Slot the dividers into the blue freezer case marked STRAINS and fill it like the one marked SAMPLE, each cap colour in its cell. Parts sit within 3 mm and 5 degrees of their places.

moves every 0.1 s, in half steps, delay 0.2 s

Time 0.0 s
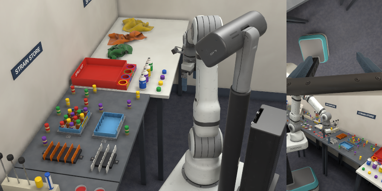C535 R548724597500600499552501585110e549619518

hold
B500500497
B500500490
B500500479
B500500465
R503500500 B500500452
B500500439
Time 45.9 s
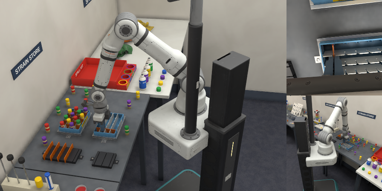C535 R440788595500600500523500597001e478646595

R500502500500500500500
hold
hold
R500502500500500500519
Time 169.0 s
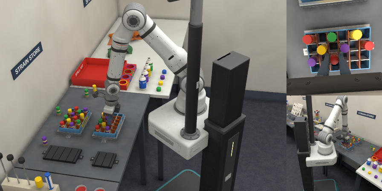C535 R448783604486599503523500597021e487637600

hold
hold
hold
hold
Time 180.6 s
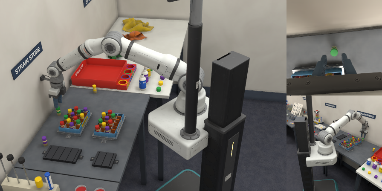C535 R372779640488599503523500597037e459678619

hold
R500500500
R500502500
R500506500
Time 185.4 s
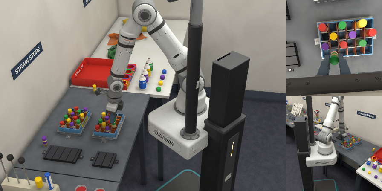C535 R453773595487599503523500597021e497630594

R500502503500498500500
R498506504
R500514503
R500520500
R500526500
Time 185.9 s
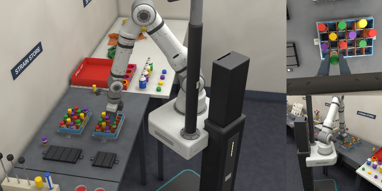C535 R453774596487599503522500597021e497630595

R500530500
R500528500
R500524500
R500516500
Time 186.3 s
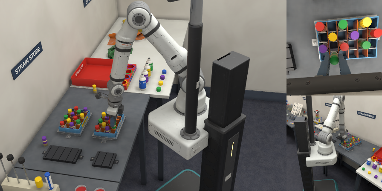C535 R453780596487599503522500597021e492634594

R500510500
R500504500
hold
hold
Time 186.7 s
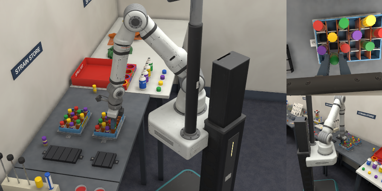C535 R453783596487599503522500597021e488636594

R500500500500500500516
hold
hold
hold
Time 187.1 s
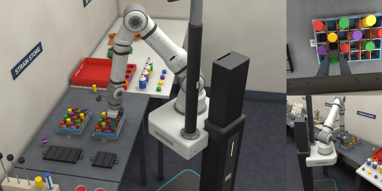C535 R453783596487599503522500597022e488636594

R500498500
R500490500
R501478501
R501464501
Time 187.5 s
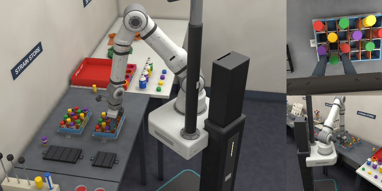C535 R453783596487599504522500597037e488636594

R500456506
R492466518
R484484539
R475496564500500497500
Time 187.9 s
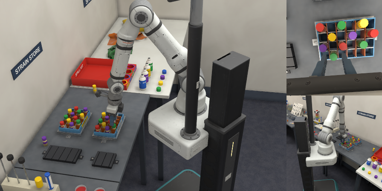C535 R453775596486599503522500597037e494632595

R467500588
R462500603499500496500
R458500613499500496500
R456498614500500494500
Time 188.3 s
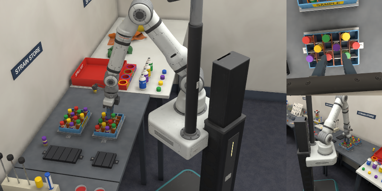C535 R448775611488599503522500597037e494632602

R458500616
R458500616502500496500
R458500616500500494500
R456500614
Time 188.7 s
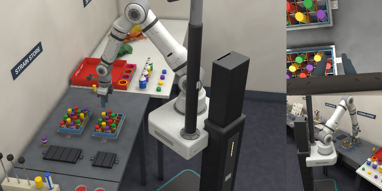C535 R439774635491600502522500597037e490637616

R458500613500500497500
R458500613500502497500
R458500613500502494500
R458500613500500494500
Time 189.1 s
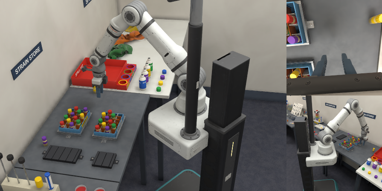C535 R429774659495600501522501597037e486645629

R458502610
R464510599500500497500
R470520582
R480524557500500497500
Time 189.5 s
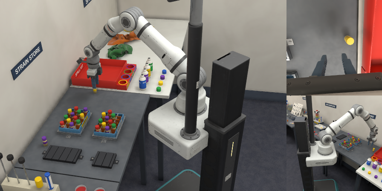C535 R421775682498600500523501597037e482656641

R486520535
R492510515
hold
hold
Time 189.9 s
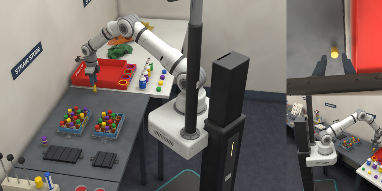C535 R416779693500600499523501597037e478668648

hold
R501506499
R501514499
R501524499
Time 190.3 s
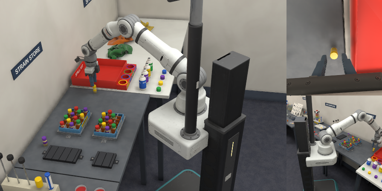C535 R416779693500600500523500597037e478668649

R499530499501502499500
R499526499
R500518500
hold
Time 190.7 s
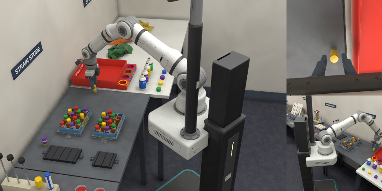C535 R416785693500600500523500597037e477671649

hold
hold
hold
R500500500500500500479
hold
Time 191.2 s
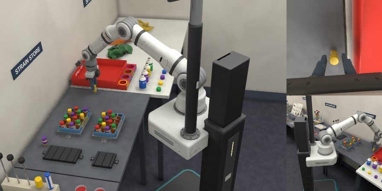C535 R416786693500600500524500597037e476672649

hold
hold
hold
hold
R501498499
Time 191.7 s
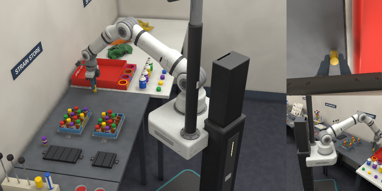C535 R416786693500600500524500597021e476672649

R501496499500500500492
R499492499
R502484496
R505474490
R514454474
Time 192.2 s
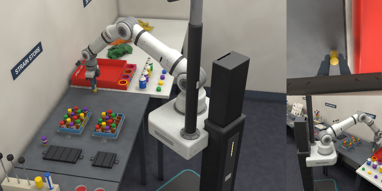C535 R416786693500600500524500597021e476672649

R524434453
R535420426
R544422407
R549438397
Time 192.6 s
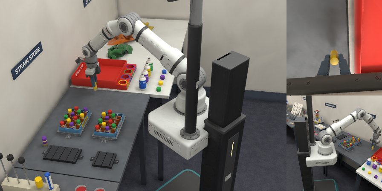C535 R419777688500600501524499597021e480663645

R552458391
R553478390497498500500
R555492389
R554500387
